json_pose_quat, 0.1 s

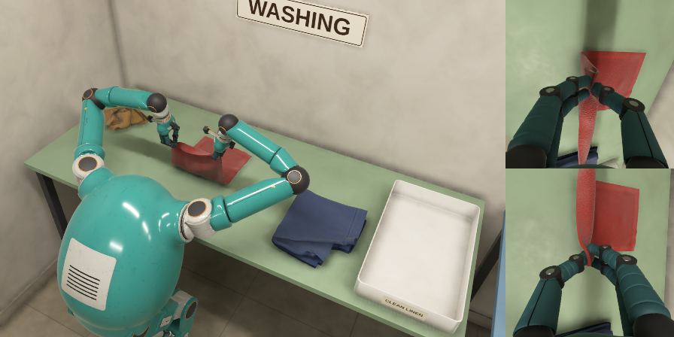R 432 -100 199, 28 36 -89, 95 0 30, 0, tips 0 -6 146, 12 4 148, -12 6 147. L 440 115 173, 30 -1 -95, 95 -1 30, 0, tips 0 11 146, 12 -5 147, -12 -7 147. Base. Camera -719 -786 1297, 68 32 -66, 45 -89 3
{"right": {"position": [0.432, -0.100, 0.199], "rotation": [0.022, -0.666, -0.708, -0.232], "gripper": 0.000, "thumb": [0.000, -0.006, 0.146], "index": [0.012, 0.004, 0.148], "middle": [-0.012, 0.006, 0.147]}, "left": {"position": [0.440, 0.115, 0.173], "rotation": [0.110, 0.702, 0.695, 0.104], "gripper": 0.000, "thumb": [0.000, 0.011, 0.146], "index": [0.012, -0.005, 0.147], "middle": [-0.012, -0.007, 0.147]}, "base": [0.000, 0.000, 0.000]}

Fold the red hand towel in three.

{"right": {"position": [0.410, -0.100, 0.176], "rotation": [0.057, -0.677, -0.707, -0.195], "thumb": [0.000, 0.012, 0.137], "index": [0.012, -0.012, 0.140], "middle": [-0.012, -0.008, 0.141]}, "left": {"position": [0.417, 0.116, 0.150], "rotation": [0.071, 0.707, 0.700, 0.065], "thumb": [0.000, -0.006, 0.137], "index": [0.012, 0.006, 0.141], "middle": [-0.012, 0.007, 0.141]}}
